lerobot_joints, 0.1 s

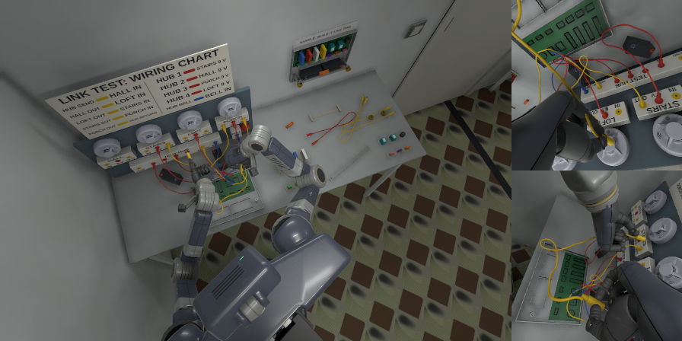R joints 62 64 -44 105 79 -112 -17, 416 -289 319, -12 -13 -98, 70 69 -18, 0, tips 18 35 106, 19 55 108, 7 45 63, -10 43 56, -22 42 51. L joints -27 51 -33 83 -2 -80 -128, 565 -165 326, 97 -26 0, 7 25 97, 0, tips 15 -37 124, 17 -53 126, 6 -45 64, -10 -42 57, -22 -42 52. Torso joints 691. Base. Camera 30 -34 1474, 27 -23 -93, -70 -71 -3
{"right_j1.pos": 62.1, "right_j2.pos": 64.1, "right_j3.pos": -44.4, "right_j4.pos": 105.2, "right_j5.pos": 78.5, "right_j6.pos": -111.6, "right_j7.pos": -16.5, "right_grip.pos": 0, "right_thumb_x.pos": 17.9, "right_thumb_y.pos": 35.2, "right_thumb_z.pos": 106.1, "right_index_x.pos": 18.6, "right_index_y.pos": 55.4, "right_index_z.pos": 108.3, "right_middle_x.pos": 6.6, "right_middle_y.pos": 44.6, "right_middle_z.pos": 62.8, "right_ring_x.pos": -10.4, "right_ring_y.pos": 42.6, "right_ring_z.pos": 55.7, "right_little_x.pos": -22.0, "right_little_y.pos": 41.7, "right_little_z.pos": 51.0, "left_j1.pos": -26.5, "left_j2.pos": 50.6, "left_j3.pos": -33.0, "left_j4.pos": 83.0, "left_j5.pos": -2.5, "left_j6.pos": -80.1, "left_j7.pos": -128.0, "left_grip.pos": 0, "left_thumb_x.pos": 15.1, "left_thumb_y.pos": -36.8, "left_thumb_z.pos": 124.5, "left_index_x.pos": 17.0, "left_index_y.pos": -53.3, "left_index_z.pos": 126.0, "left_middle_x.pos": 6.4, "left_middle_y.pos": -44.5, "left_middle_z.pos": 63.5, "left_ring_x.pos": -9.6, "left_ring_y.pos": -41.7, "left_ring_z.pos": 56.9, "left_little_x.pos": -21.7, "left_little_y.pos": -41.6, "left_little_z.pos": 51.7, "t1.pos": 690.7, "forward.pos": 0.0, "left.pos": 0.0, "turn_left.pos": 0.0}

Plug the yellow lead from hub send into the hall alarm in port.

{"right_j1.pos": 61.8, "right_j2.pos": 64.2, "right_j3.pos": -44.3, "right_j4.pos": 105.7, "right_j5.pos": 78.7, "right_j6.pos": -111.6, "right_j7.pos": -15.7, "right_grip.pos": 0, "right_thumb_x.pos": 19.5, "right_thumb_y.pos": 47.2, "right_thumb_z.pos": 100.0, "right_index_x.pos": 21.5, "right_index_y.pos": 42.5, "right_index_z.pos": 99.4, "right_middle_x.pos": 6.6, "right_middle_y.pos": 44.6, "right_middle_z.pos": 62.8, "right_ring_x.pos": -10.6, "right_ring_y.pos": 42.8, "right_ring_z.pos": 55.4, "right_little_x.pos": -21.4, "right_little_y.pos": 40.9, "right_little_z.pos": 51.7, "left_j1.pos": -26.2, "left_j2.pos": 50.3, "left_j3.pos": -32.9, "left_j4.pos": 83.9, "left_j5.pos": -2.5, "left_j6.pos": -80.4, "left_j7.pos": -128.1, "left_grip.pos": 0, "left_thumb_x.pos": 16.0, "left_thumb_y.pos": -45.9, "left_thumb_z.pos": 121.6, "left_index_x.pos": 18.3, "left_index_y.pos": -43.7, "left_index_z.pos": 122.8, "left_middle_x.pos": 6.4, "left_middle_y.pos": -44.6, "left_middle_z.pos": 63.4, "left_ring_x.pos": -9.7, "left_ring_y.pos": -41.1, "left_ring_z.pos": 57.2, "left_little_x.pos": -21.1, "left_little_y.pos": -40.7, "left_little_z.pos": 52.4, "t1.pos": 690.7, "forward.pos": -7.0, "left.pos": -41.6, "turn_left.pos": -5.0}
